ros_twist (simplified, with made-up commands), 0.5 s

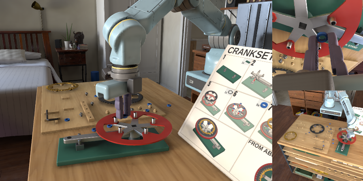R 651 344 935, -1 1 -100, 89 46 0, 15. Base. Camera 822 866 1156, -34 -89 -29, -93 35 1

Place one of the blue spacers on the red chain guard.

twist: {linear: {x: 0.024, y: 0.017, z: -0.018}, angular: {x: 0.00, y: -0.01, z: 0.25}}
gripper: {position: 0.009}
cmd_vel: {linear: {x: 0.000, y: 0.000}, angular: {z: 0.000}}
